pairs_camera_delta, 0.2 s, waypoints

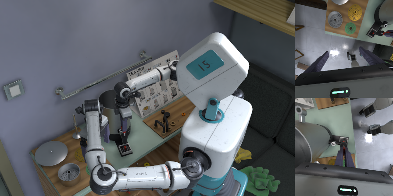R -121 158 1653, -1 76 65, 37 61 -70, 7. L -221 232 1402, -2 76 65, 50 -56 66, 128. Base. Camera 1384, 1 -76 -65

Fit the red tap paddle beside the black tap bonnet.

R: position x=+1 y=+3 z=+6 rotation rx=+0.0 ry=+0.4 rz=+0.3 grip=-7 | L: position x=+0 y=+0 z=+0 | base forward=+0 left=+0 turn_left=+0.0
